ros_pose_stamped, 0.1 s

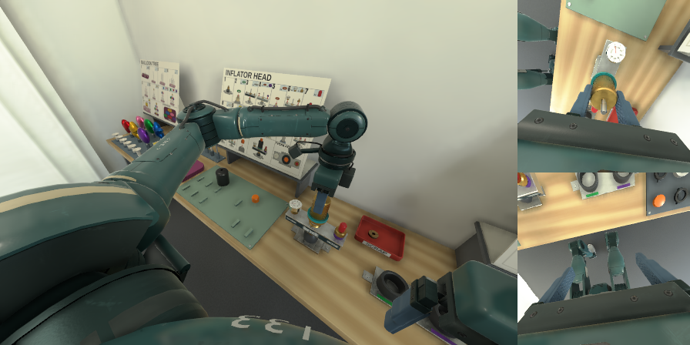R 243 -99 215, 0 0 -100, 0 -100 0, 110. L 438 114 156, -1 -1 -100, 100 10 -1, 41. Base. Camera 98 53 480, 63 49 -60, 61 -79 0
right_pose: {position: {x: 0.2435, y: -0.0986, z: 0.2153}, orientation: {x: -1.000, y: 0.000, z: 0.000, w: 0.000}}
right_gripper: {position: 0.1100}
left_pose: {position: {x: 0.4377, y: 0.1139, z: 0.1563}, orientation: {x: 0.672, y: 0.740, z: -0.004, w: 0.000}}
left_gripper: {position: 0.0414}
base: {forward: 0.0000, left: 0.0000, turn_left: 0.000}

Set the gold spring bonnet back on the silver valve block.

right_pose: {position: {x: 0.2434, y: -0.0987, z: 0.2154}, orientation: {x: -1.000, y: 0.000, z: 0.000, w: 0.000}}
left_pose: {position: {x: 0.4377, y: 0.1139, z: 0.1403}, orientation: {x: 0.673, y: 0.740, z: -0.004, w: 0.001}}
left_gripper: {position: 0.0287}
base: {forward: -0.0001, left: -0.0001, turn_left: 0.000}
